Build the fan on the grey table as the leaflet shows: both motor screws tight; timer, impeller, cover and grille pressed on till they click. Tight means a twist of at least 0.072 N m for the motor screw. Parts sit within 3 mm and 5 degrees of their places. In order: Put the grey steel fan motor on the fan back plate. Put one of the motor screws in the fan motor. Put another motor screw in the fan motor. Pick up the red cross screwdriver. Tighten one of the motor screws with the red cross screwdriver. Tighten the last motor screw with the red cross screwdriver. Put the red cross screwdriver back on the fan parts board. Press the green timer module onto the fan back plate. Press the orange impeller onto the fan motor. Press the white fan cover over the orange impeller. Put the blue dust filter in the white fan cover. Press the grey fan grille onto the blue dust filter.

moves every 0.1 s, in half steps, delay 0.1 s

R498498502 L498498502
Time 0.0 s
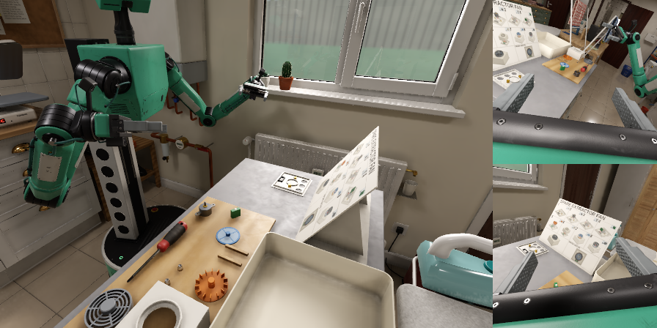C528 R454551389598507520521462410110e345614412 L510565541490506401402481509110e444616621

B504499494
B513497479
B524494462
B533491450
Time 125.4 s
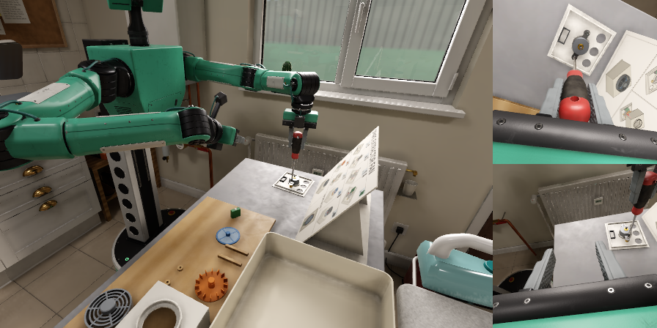C528 R492576431539547579590500456056e382549361 L547590449501600500597499477033e508544534

L499504504500546500500
L497502505500588498500
L497502505500604498500
L498502500502608500500
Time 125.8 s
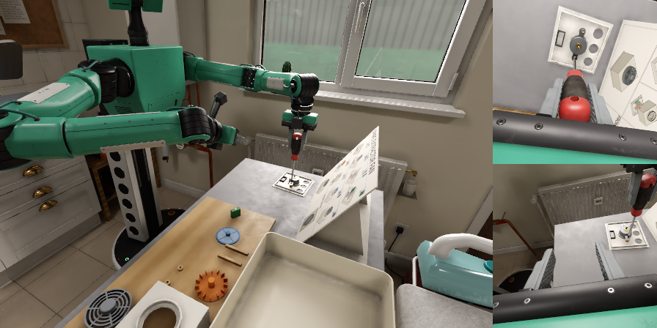C528 R492576431539547579590500456056e382549361 L547591449501600499585498448033e508544536

L498502500502610500500
L499502504500608500500
L499502504500608500500
L499502504500610500500
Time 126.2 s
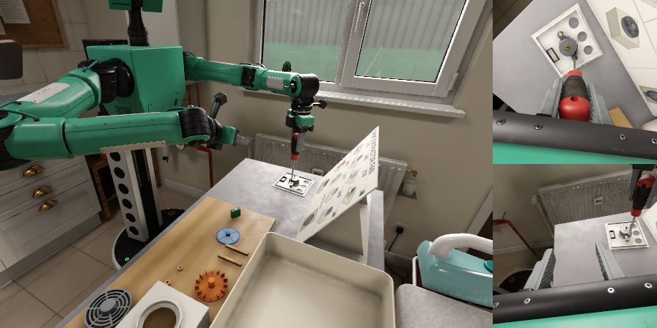C528 R492576431539547579590500456056e382549361 L547591449501600499509499400033e508543535

L499502504500610500500
L499502504500608500500
L497502505500608498500
L497502505500608498500
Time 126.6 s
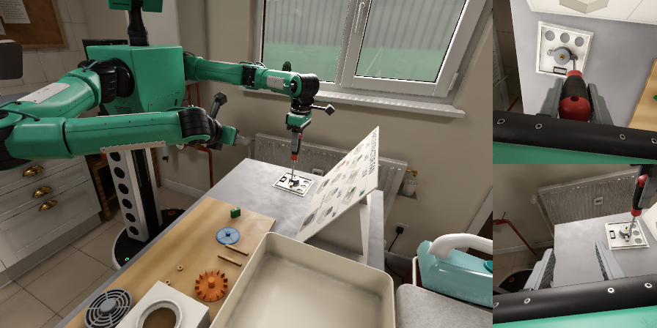C528 R492576431539547579590500456056e382549361 L547591449501600499440500420033e508542535

L499502506500608500500
L499502506500610500500
L498502502502610500500
L500500502502608500500
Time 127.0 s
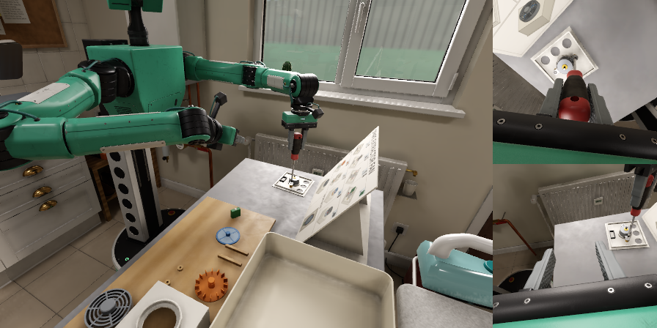C528 R492576431539547579590500456056e382549361 L547591449501600498400501502033e509541536

L496500503502608498500
L497500505500608498500e497510496
L499500504500608500500
L499500504500608500500
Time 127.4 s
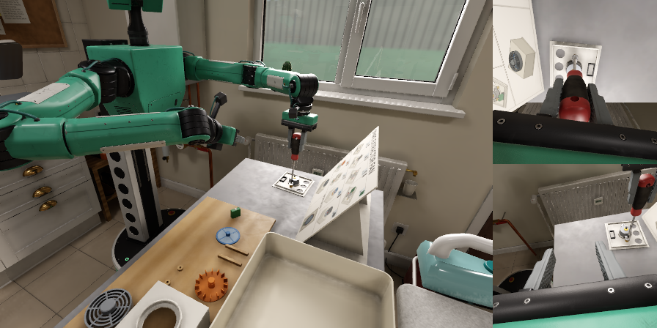C528 R492576431539547579590500456056e382549361 L547591449501600499427502568033e509541536

L499500504500608500500
L501500504500606500500
L498500500502592500500
L496500503502572498500
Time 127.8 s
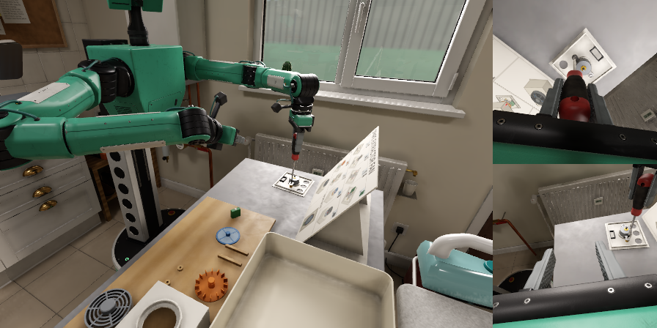C528 R492576431539547579590500456056e382549361 L547591449500600499501501600033e509541536

L497494505500540498500
L499488504500510500500
L499486504500484500500
L496490503500464500500
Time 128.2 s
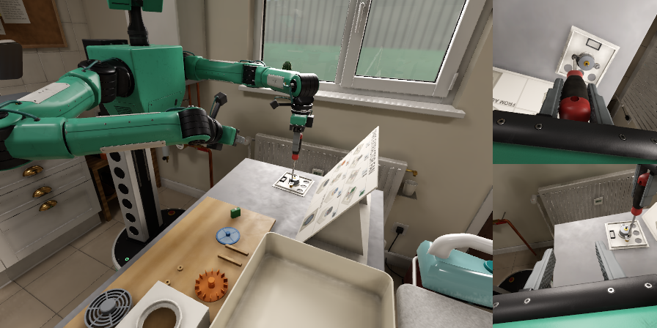C528 R492576431539547579590500456056e382549361 L547590449501600499534500594033e509540536

L498494502500434500500
L498496500500406500500
L499498504498394500500
L499498506498394500500
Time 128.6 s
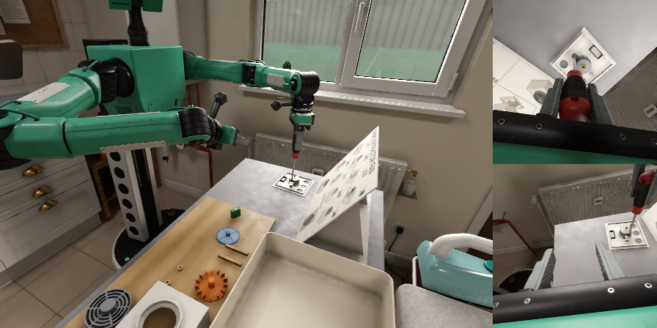C528 R492576431539547579590500456056e382549361 L547589449501600500475500597033e508539535

L499498504500394500500
L496496503500392500500
L496496503500392500500
L498498502500392500500
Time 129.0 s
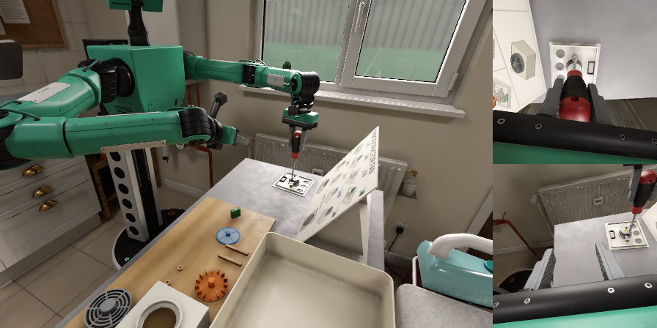C528 R492576431539547579590500456056e382549361 L547589449501600499412501547033e508540535

L499498506498392500500
L495498507498394498500
L499498504500394500500e495512491
L498498500500392502500
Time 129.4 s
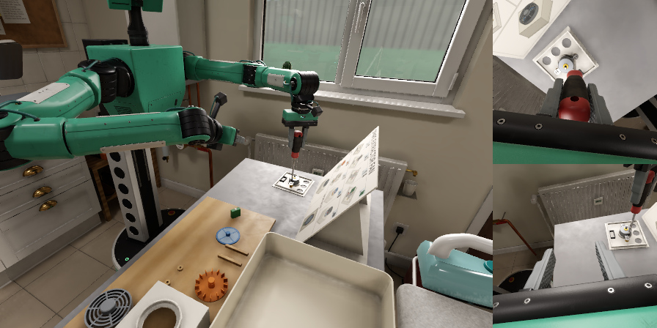C528 R492576431539547579590500456056e382549361 L547589449501600499406501467033e509541536

L496498501500392500500
L496496503500392498500
L499496504500394500500
L500496502500394502500
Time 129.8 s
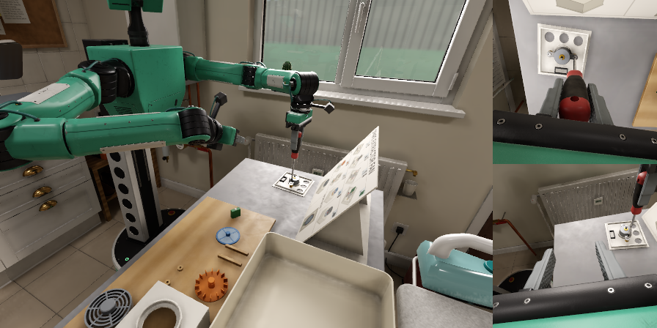C528 R492576431539547579590500456056e382549361 L547589449501600499452500412033e509542536

L496498501500392500500
L498498502500392500500
L499498504500392500500
L499498504500392500500
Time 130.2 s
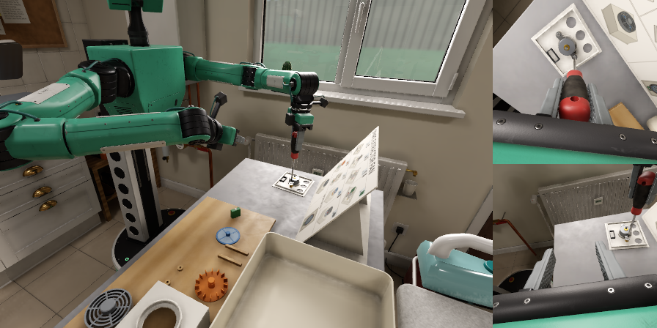C528 R492576431539547579590500456056e382549361 L547589449501600499542499409033e508542535

L499496504500394500500
L499496506498400500500
L499498504498438500500
L496498503500480500500
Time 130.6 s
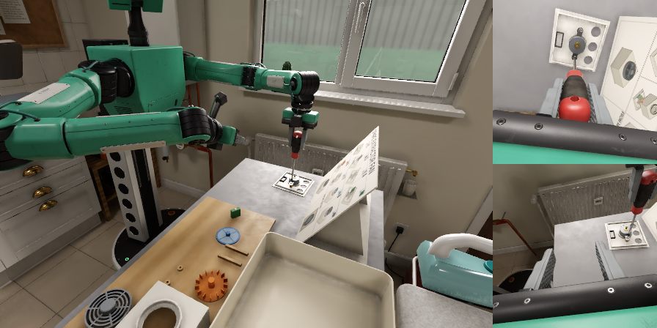C528 R492576431539547579590500456056e382549361 L547589449501600499593499463033e508543535

hold
L498498502500500500500
hold
hold
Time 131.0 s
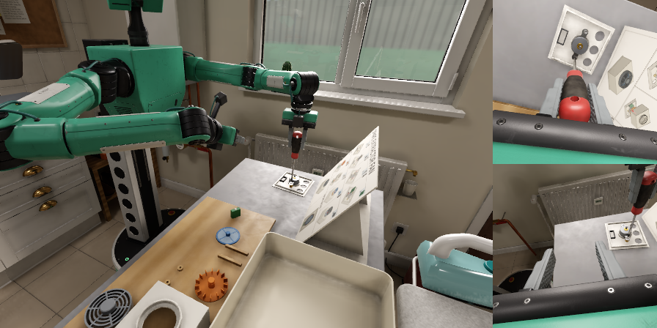C528 R492576431539547579590500456056e382549361 L547589449501600500594499467033e508543535

L498500502500484500500
L499502504500470500500
L498506502500478500500
L499510506498500500500
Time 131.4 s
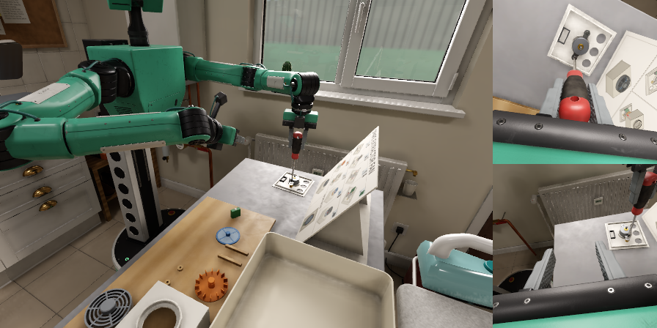C528 R492576431539547579590500456056e382549361 L547590449501600500597499478033e508543535

L498506502500546500500
L497502505500588498500
L497502505500606498500
L499502504500608500500
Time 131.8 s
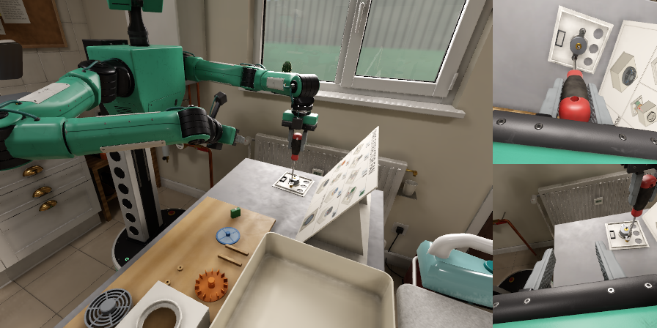C528 R492576431539547579590500456056e382549361 L547591449501600499586499448033e508544535

L501502504500610500500
L501502504500610500500
L497502505500610498500
L497502505500610498500
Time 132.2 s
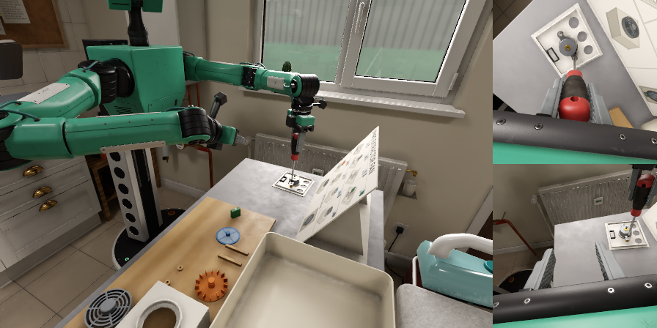C528 R492576431539547579590500456056e382549361 L547591449500600499519499402033e508543535

L501502504500610500500e495504491
L498502502502610500500
L496502503502608498500
L497502505500608498500
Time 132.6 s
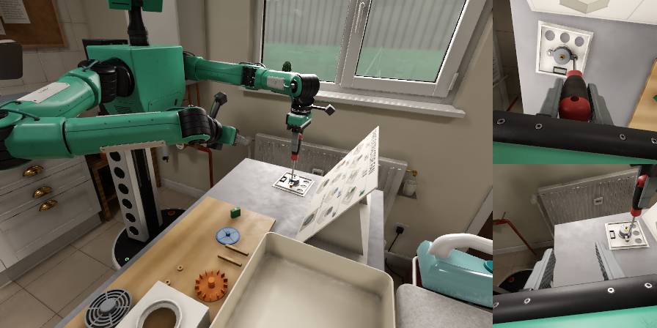C528 R492576431539547579590500456056e382549361 L547591449501600499440500420033e508542535

L499502504500610500500
L499502504500610500500
L499502504500610500500
L501500504500608500500
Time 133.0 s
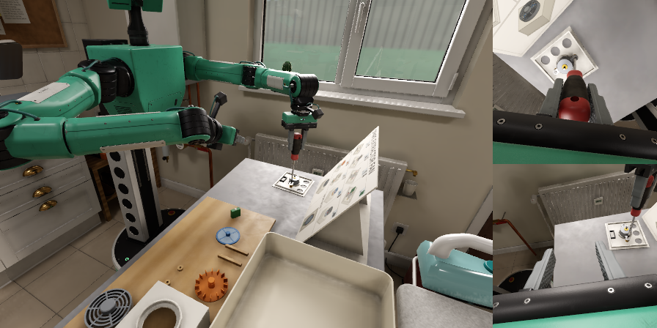C528 R492576431539547579590500456056e382549361 L547591449501600499400501501033e509541536

L501500504500608500500
L497500505500610498500
L497500505500608498500
L498500502502608500500
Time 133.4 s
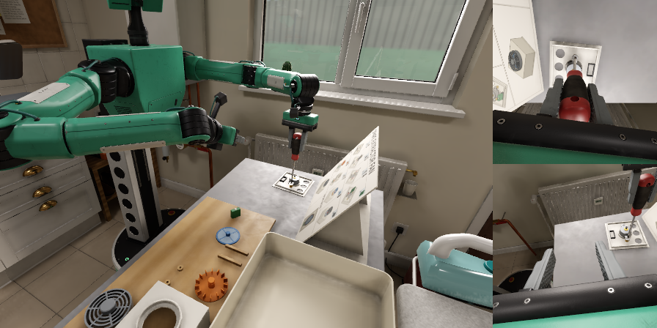C528 R492576431539547579590500456056e382549361 L547591449501600499434502575033e509540537

L500500502502608500500
L497500505500606498500
L498500502500592500500
L499500504500572500500
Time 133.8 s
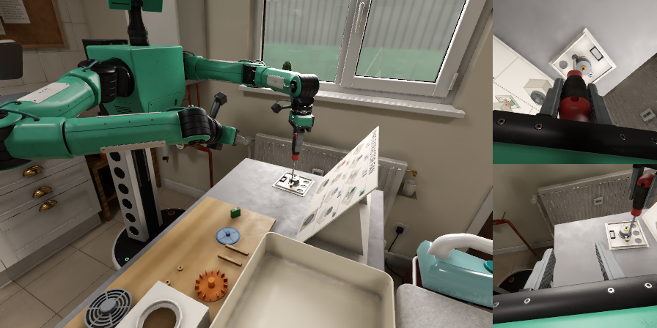C528 R492576431539547579590500456056e382549361 L547591449501600499500501600033e509540536

L499494504500540500500
L499488504500510500500
L498486500502486500500
L498490502500464500500
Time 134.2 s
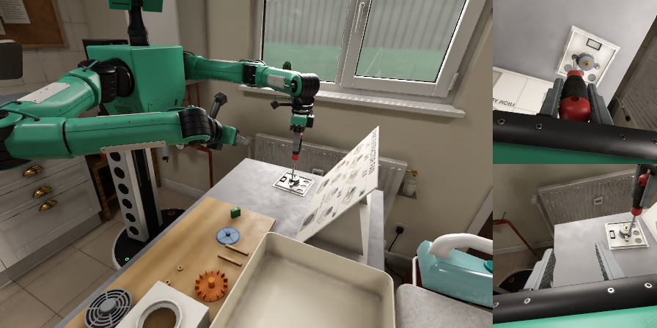C528 R492576431539547579590500456056e382549361 L547590449501600499533501594033e509539536

L499494504500432500500
L499496504500406500500
Re506502501 L496498503500396500500e497512494
L496498503500394500500
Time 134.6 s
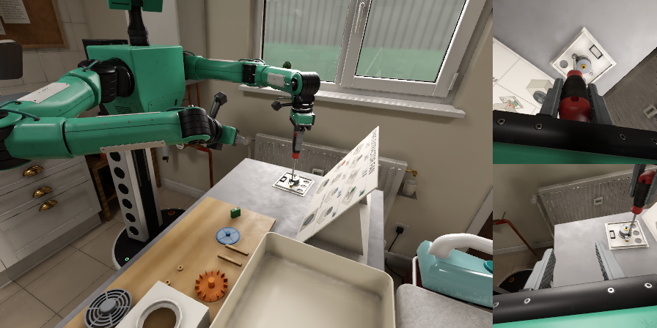C528 R492576431539547579590500456056e382549361 L547589449501600499475501597033e508539535

L499498504500392500500
L496496503500392498500
L495498507498392498500
L499498506498394500500
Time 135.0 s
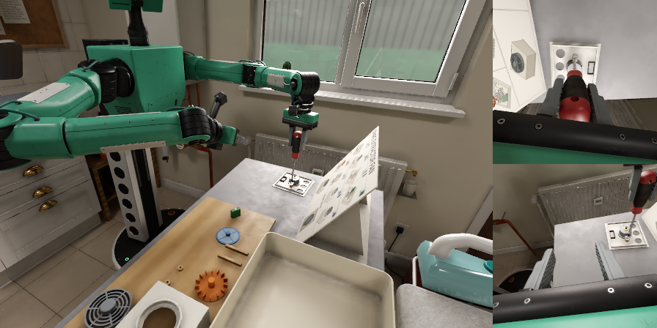C528 R492576431539547579590500456056e382549361 L547589449501600499412501547033e509540536

L500498502500394502500
L496498501500392500500
L494498503500392498500
L499496504500392500500
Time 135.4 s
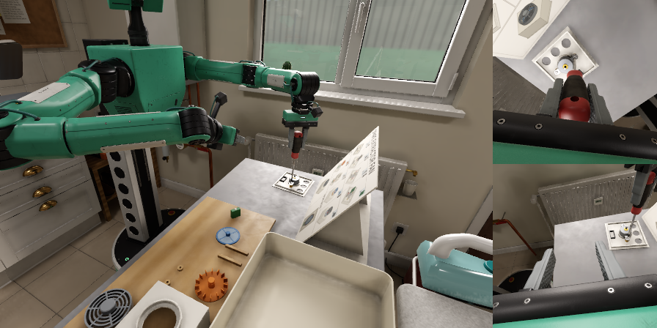C528 R492576431539547579590500456056e382549361 L547589449501600499406501466033e509541536

L497496505498394500500
L499498504498394500500
L498498502500392500500
L498496500500392502500
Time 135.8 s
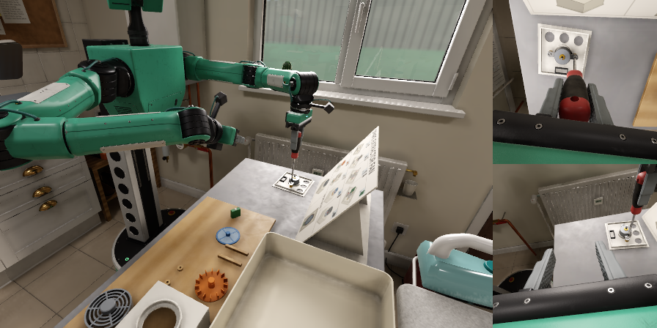C528 R492576431539547579590500456056e382549361 L547589449501600499452500412033e509541536

L498496500500392500500e492512487
L499498504500392500500
L499498504500394500500
L499498504500392500500
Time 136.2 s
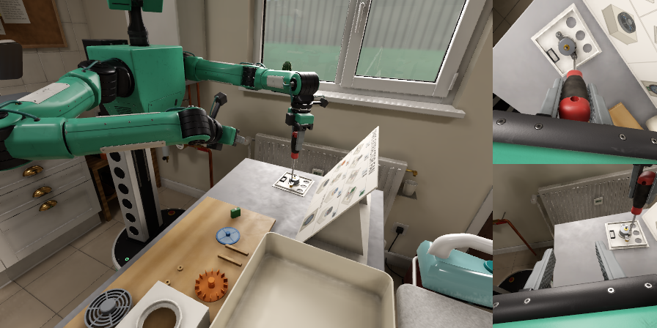C528 R492576431539547579590500456056e382549361 L547589449501600499532499405033e508543535

L496498503500392500500
L498498502500400500500
L499498506498440500500
L499498506498480500500
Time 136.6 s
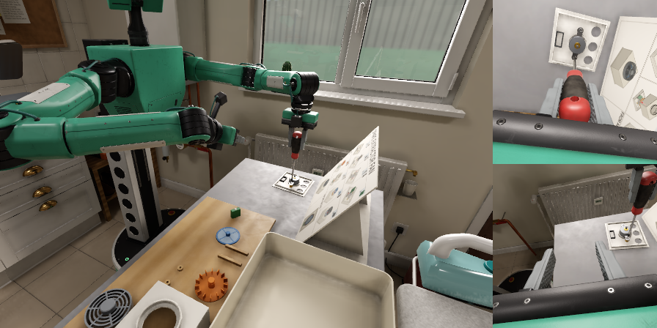C528 R492576431539547579590500456056e382549361 L547589449501600500591499459033e508543535

L499496504
hold
hold
hold
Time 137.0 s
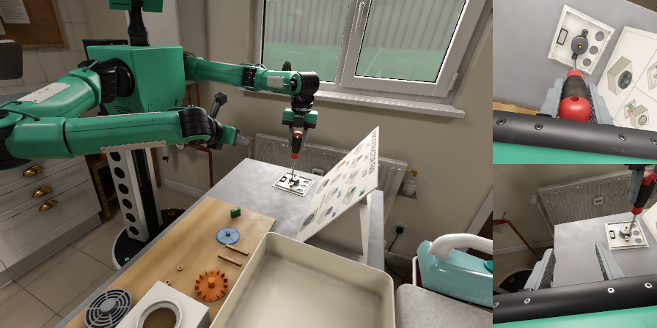C528 R492576431539547579590500456056e382549361 L547589449501600499594499467033e508544535

L499500504500484500500
L499504504500470500500
L498508502500480500500
L498508502500500500500
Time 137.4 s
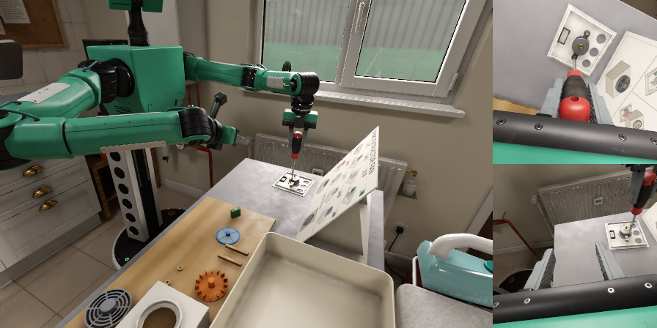C528 R492576431539547579590500456056e382549361 L547590449501600499598499479033e508544535

L498504502500544500500
L499502504500588500500
L499502504500606500500
L499502504500608500500
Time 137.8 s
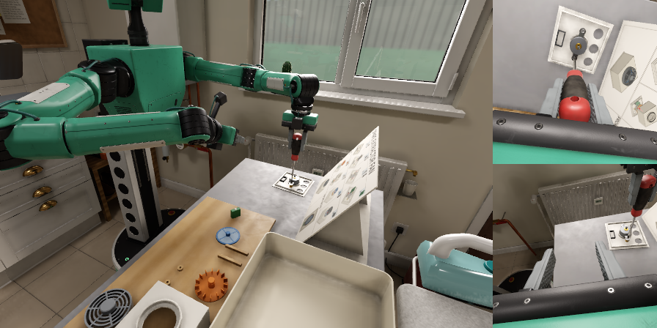C528 R492576431539547579590500456056e382549361 L547591449501600499586499448033e508544535

L497502505500610498500
L497502505500610498500
L499502504500608500500
L501502504500608500500
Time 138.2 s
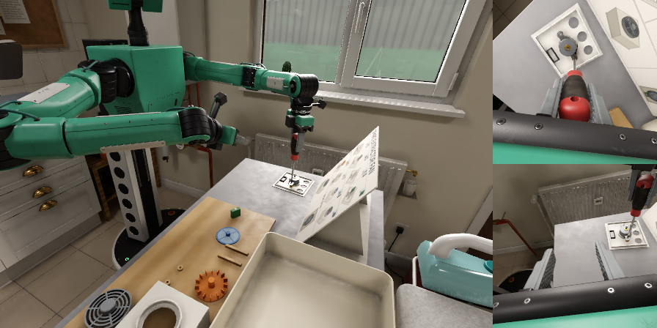C528 R492576431539547579590500456056e382549361 L547591449501600499519499402033e508543536

L496502503502610498500
L496502503502610498500
L499502504500608500500
L499502504500610500500
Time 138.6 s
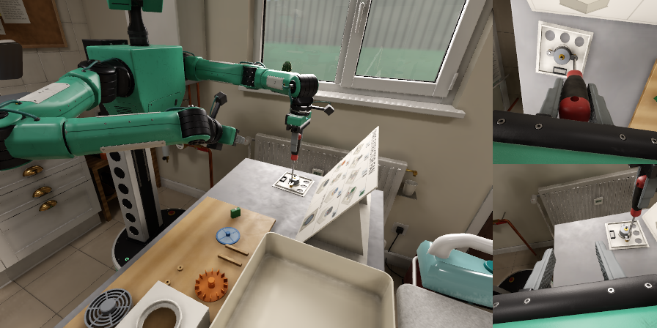C528 R492576431539547579590500456056e382549361 L547591449501600499440500420033e508542535

L499502504500610500500
L501502504500608500500
L501502504500608500500
L497500505500610498500
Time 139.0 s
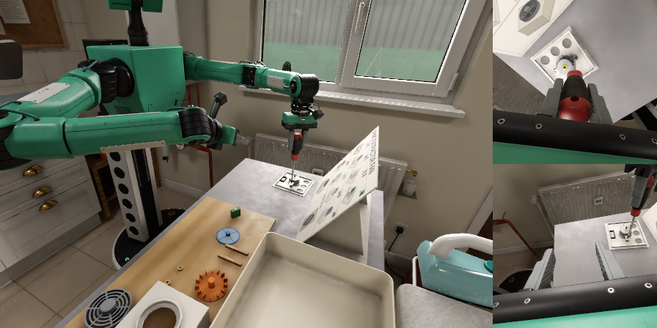C528 R492576431539547579590500456056e382549361 L547591449500600499400500501033e508541536

L497500505500610498500
L501500504500608500500
L500500502502608500500
L496500501502608498500
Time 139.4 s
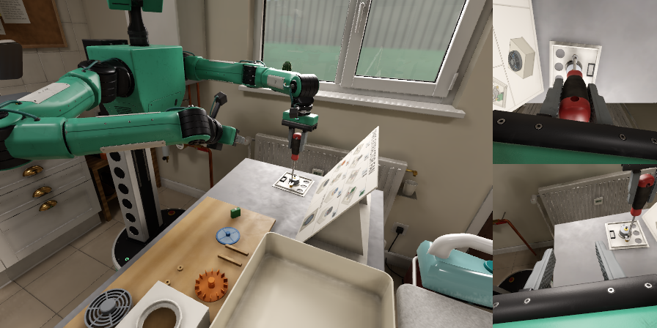C528 R492576431539547579590500456056e382549361 L547591449500600499427501568033e509540536

L497500505500608498500
L499500504500606500500
L499500504500592500500
L501500504500572500500
